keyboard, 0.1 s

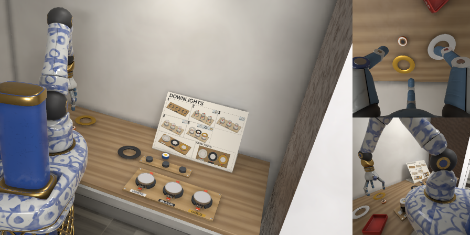R -467 761 1511, 1 100 -1, -66 1 75, 106, tips 0 -62 147, 53 30 146, -53 30 147. Base. Camera 899, 6 45 89, 99 -13 0

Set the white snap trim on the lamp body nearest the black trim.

> a21 f1 w11 z6
